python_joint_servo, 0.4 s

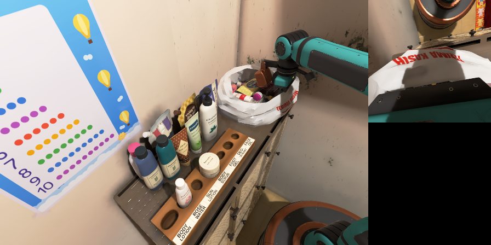R joints 32 -11 106 -1 89 -33, 456 -250 49, -9 3 -100, -2 100 3, 29. Camera 306 447 601, 52 -48 -71, -76 -64 -13
arm.servo_j([0.555, -0.184, 1.855, -0.019, 1.558, -0.575])
arm.gripper.move(0.029)

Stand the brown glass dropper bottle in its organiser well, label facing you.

arm.servo_j([0.512, -0.150, 1.826, -0.057, 1.560, -0.526])
